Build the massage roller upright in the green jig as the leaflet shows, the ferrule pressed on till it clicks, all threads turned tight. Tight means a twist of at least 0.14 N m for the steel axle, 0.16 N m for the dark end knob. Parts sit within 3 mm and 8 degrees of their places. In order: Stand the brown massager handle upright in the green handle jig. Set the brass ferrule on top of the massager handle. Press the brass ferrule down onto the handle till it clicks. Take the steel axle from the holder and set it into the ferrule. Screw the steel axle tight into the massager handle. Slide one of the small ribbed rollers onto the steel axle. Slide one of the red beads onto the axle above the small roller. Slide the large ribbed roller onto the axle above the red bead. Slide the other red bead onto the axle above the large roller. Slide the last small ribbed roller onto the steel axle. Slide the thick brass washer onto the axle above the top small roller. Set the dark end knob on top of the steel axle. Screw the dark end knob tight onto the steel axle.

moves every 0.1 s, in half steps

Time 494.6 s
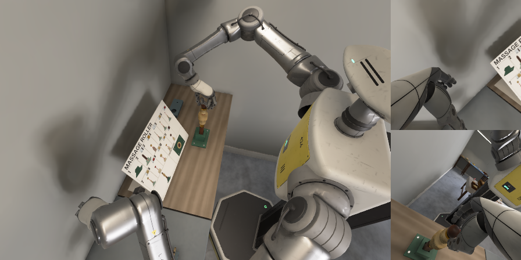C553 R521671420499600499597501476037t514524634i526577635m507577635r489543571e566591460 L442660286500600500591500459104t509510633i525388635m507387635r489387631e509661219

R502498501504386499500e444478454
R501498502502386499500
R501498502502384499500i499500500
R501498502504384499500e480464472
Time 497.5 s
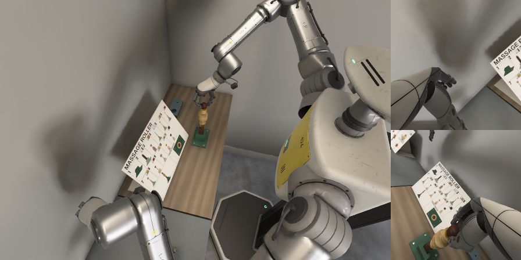C553 R520671420500600500402500481026t515527635i525569636m507569636r489543571e600568467 L442660286500600500591500459104t509510633i525388635m507387635r489387631e509661219

Ri500495500
Rt501505499i500499499m500497499
Rt501510498i500497499m500494499r500500498
R502500499500502500500t501510498r500500497
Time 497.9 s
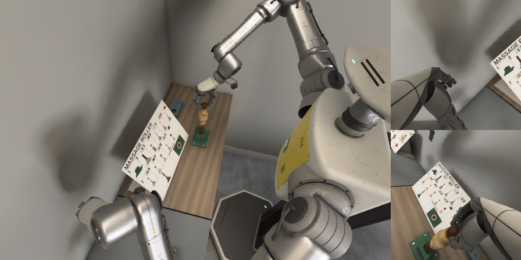C553 R520671420500600500402500481024t515528634i526568635m507568635r489543571e600568467 L442660286500600500591500459104t509510633i525388635m507387635r489387631e509661219

R504500499500522500500t501510498i499496499r500500497
R504500499502546501500t501510498i499495499r500500497
R502500501502578501500t501511497i499495498m500495498r500500497
R500500500502602501500t501512497i499494498m500494498r500500497e424518489
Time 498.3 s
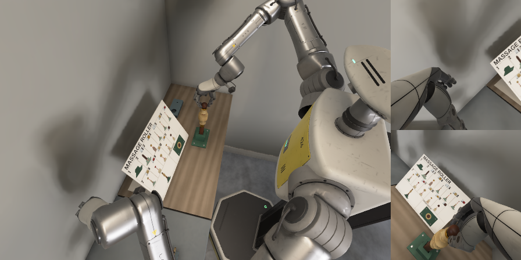C553 R520671420501600500401501512023t515529634i526568636m507568635r489543567e598572467 L442660286500600500591500459104t509510633i525388635m507387635r489387631e509661219

R500498500502614501500t501513497r500501497
R500498500502616501500t501513497m500493498r500501497e383510459
R502498499504618501500t501513497r500501497
R502498499504618499500t501513497i499494498
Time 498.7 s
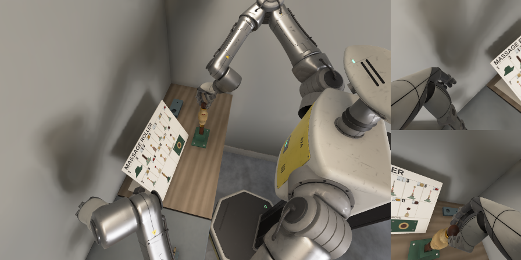C553 R520671421500600498434501575022t515529634i526568635m507568635r489544563e577574461 L442660286500600500591500459104t509510633i525388635m507387635r489387631e509661220

R504500499502616499500t501513497r500501498e405528452
R504500501502616499500t501513497
R504498501502616499500t501513496r500502499
R504498499501616498500t501513497
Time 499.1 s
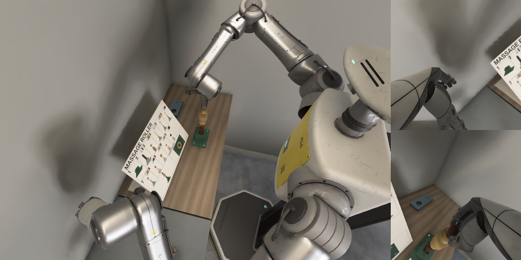C553 R520671421499600500512500599022t515529634i526567635m507568635r489545561e561581453 L442660286500600500591500459104t509510633i525388635m507387635r489387631e509661219

R504500499501618498500e469530486
R504500499501618498500e477516486
R504498501500618500500
R504498501500616500500e510530517
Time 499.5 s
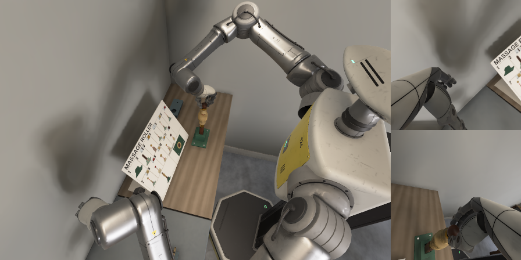C553 R521671420500600501582500557022t515529634i526567635m507568635r489547560e558585452 L442660286500600500591500459104t509510633i525388635m507387635r489387631e509661219

R504500501500616500500
R502500501499616502500
R504498501499618502500
R504498501498618501500
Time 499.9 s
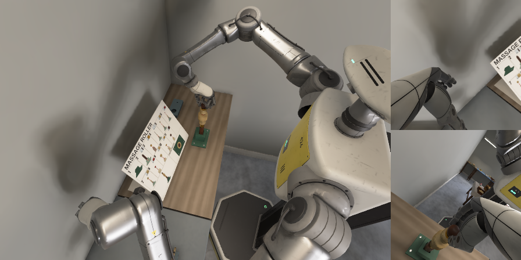C553 R521671420500600502594500467022t515529634i526568635m507568635r489547560e565591459 L442660286500600500591500459104t509510633i525388635m507387635r489387631e509661219

R504500501498618501500
R502498501498616501500
R502498501499618502500
R502500501499618502500
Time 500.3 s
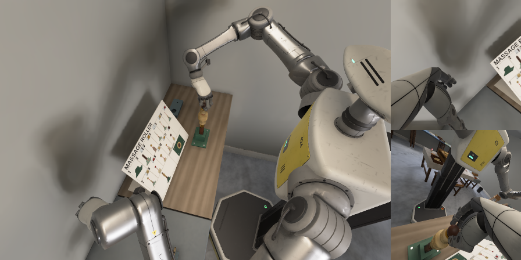C553 R520671420501600502538501408022t515529634i526567635m507568635r489547560e582593468 L442660286500600500591500459104t509510633i525388635m507387635r489387631e509661219

R502498501499618504500e598482530
R504498501497618503500
R502498501497618503500
R502498501499614504500t502513497m499493497
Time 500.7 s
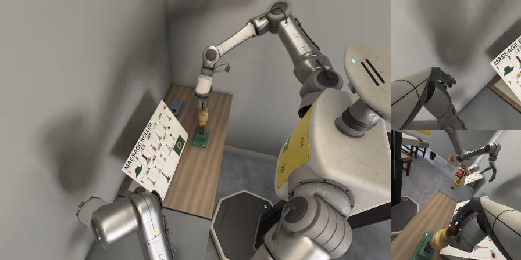C553 R520672420501600501456502410022t515529634i526567635m507567635r489547560e601588473 L442660286500600500591500459104t509510633i525388635m507387635r489387631e509661219

R502498501499598504500
R502498499499576502500
R501498498499544502500
R501498498499518502500
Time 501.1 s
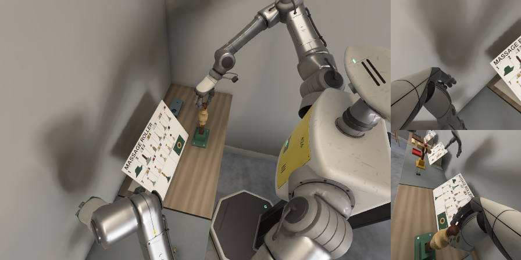C553 R520672420500600500415501447022t515529634i526567635m506567635r489547560e604575470 L442660286500600500591500459104t509510633i525388635m507387635r489387631e509661220

hold
R504498501
hold
hold
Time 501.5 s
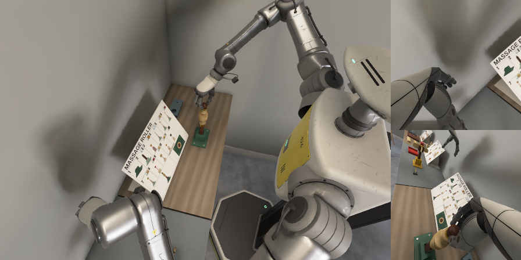C553 R520671420500600500414500448022t515529634i526567635m506567635r489547560e604574470 L442660287500600500591500459104t509510633i525388635m507387635r489387631e509661220

hold
R502498499500498500500t501507498i499497499m500496498
R502498499500492500500t500501500i500499500m500499500
R502498499500472500500t500499500i500501500m500501500
R502498501500446500500
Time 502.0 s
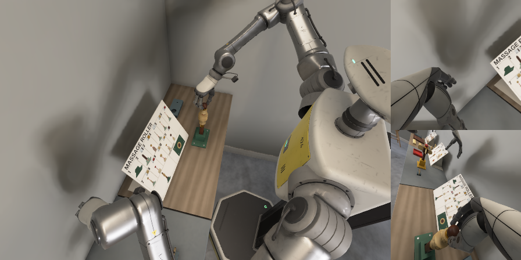C553 R520671420500600500417501444024t515528634i526568635m506568635r489547560e605578471 L442660286500600500591500459104t509510633i525388635m507387635r489387631e509661219

R504500501500416500500t500500499i500501500m500501500
R502500501498394499500t500499500i500501500m500502500e451560506
R501500498498384499500t499496500i500504500m500505500
R501498496498382499500t499495500i500507500m500508500r500498505
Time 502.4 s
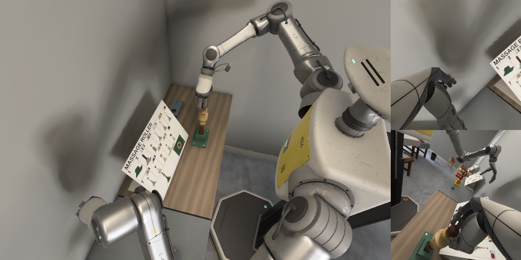C553 R521671421500600501467501406027t515526634i526570635m506570635r489547560e597590473 L442660287500600500591500459104t509510633i525388635m507387635r489387631e508661220

R503498497500380500500t500497500r500499506
R503498497501380498500t500501500r500499506
R502498499502380499500t500501500r500499505e390504455
R502498501502382499500t500501500r500498504
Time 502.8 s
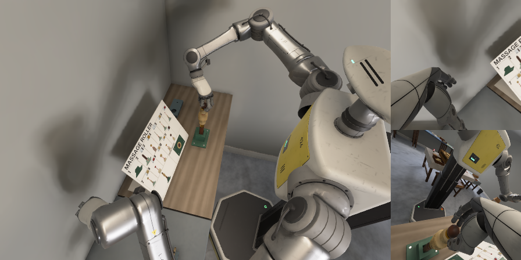C553 R521671420499600499559500420037t514524634i526577635m506577635r489545568e578594467 L442660286500600500591500459104t509510633i525388635m507387635r489387631e509661219

R502498501502380499500r500499503
R502500501504380499500i499501500
R502498501506380500500r500500501e431478449
R502498501506380500500
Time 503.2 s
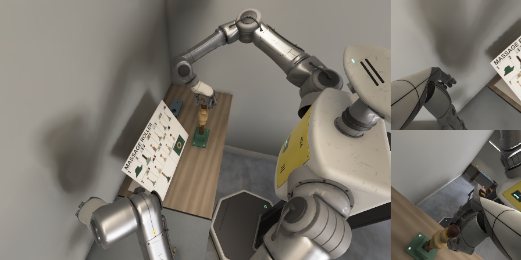C553 R521672420499600498600501493037t514524634i525577635m506577635r489544571e563592458 L442660286500600500591500459104t509510633i525388635m507387635r489387631e509661219

R502498501504382499500
R501498502504382499500e475464471
R501498504504380501500
R501496502502380501500
